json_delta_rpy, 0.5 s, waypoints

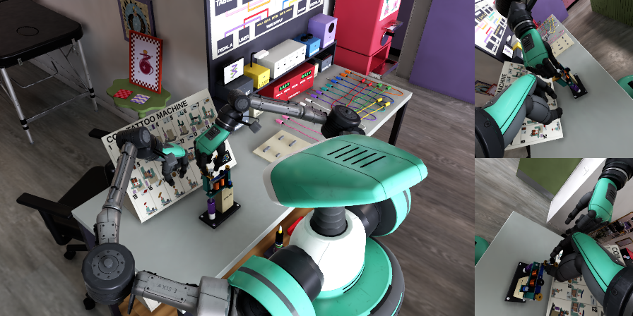R 464 -74 1112, 1 4 -100, 19 98 4, 10, tips 15 29 124, 16 64 126, 6 44 72, -10 41 64, -21 41 57. L 487 36 1141, 0 0 -100, -9 100 0, 12, tips 15 -28 124, 15 -66 126, 7 -43 74, -10 -41 66, -21 -39 59. Base. Camera -223 566 1950, 51 -56 -65, -74 -67 0

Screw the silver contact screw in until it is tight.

{"right": {"grip": 0.00, "thumb": {"thumb_x": -9.1, "thumb_y": 11.9, "thumb_z": -0.8}, "index": {"index_x": 9.7, "index_y": -11.4, "index_z": -1.9}, "middle": {"middle_x": 0.0, "middle_y": -0.1, "middle_z": -0.9}, "ring": {"ring_x": -0.1, "ring_y": 0.0, "ring_z": -0.4}, "little": {"little_x": 0.4, "little_y": 0.1, "little_z": 0.1}}, "left": {"position": {"x": -0.1, "y": -0.1, "z": 0.0}, "thumb": {"thumb_x": -0.1, "thumb_y": -0.1, "thumb_z": 0.0}, "index": {"index_x": -0.1, "index_y": 0.3, "index_z": 0.0}, "middle": {"middle_x": 0.0, "middle_y": -0.1, "middle_z": 0.2}, "ring": {"ring_x": 0.0, "ring_y": 0.0, "ring_z": 0.1}, "little": {"little_x": 0.3, "little_y": 0.0, "little_z": 0.0}}, "base": {"forward": 0.0, "left": 0.1, "turn_left": 0.0}}
